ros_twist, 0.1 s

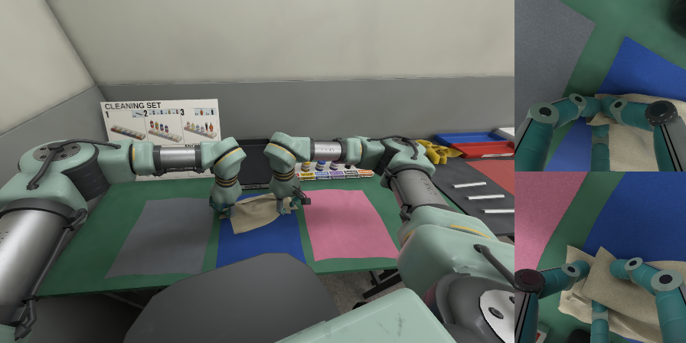R 414 -224 17, -3 -14 -99, 23 96 -14, 25, tips 0 -21 147, 18 9 147, -18 10 147. L 454 -21 14, 5 13 -99, 72 -69 -6, 0, tips 0 8 143, 5 -4 142, -8 -5 142. Base. Head -17 43. Camera 105 -26 507, 70 -22 -68, -30 -96 0

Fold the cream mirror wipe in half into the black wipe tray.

right_twist: {linear: {x: 0.005, y: 0.013, z: -0.003}, angular: {x: 0.00, y: 0.00, z: 0.00}}
right_gripper: {position: 0.016}
right_thumb: {thumb_x: 0.000, thumb_y: 0.024, thumb_z: 0.000}
right_index: {index_x: -0.012, index_y: -0.009, index_z: 0.002}
right_middle: {middle_x: 0.012, middle_y: -0.010, middle_z: 0.002}
left_twist: {linear: {x: 0.000, y: 0.000, z: 0.000}, angular: {x: 0.00, y: 0.00, z: 0.00}}
left_gripper: {position: 0.013}
left_thumb: {thumb_x: 0.000, thumb_y: 0.000, thumb_z: 0.000}
left_index: {index_x: 0.000, index_y: 0.000, index_z: 0.000}
left_middle: {middle_x: 0.000, middle_y: 0.000, middle_z: 0.000}
cmd_vel: {linear: {x: 0.000, y: 0.000}, angular: {z: 0.00}}
head: {pan: 0.00, tilt: 0.00}
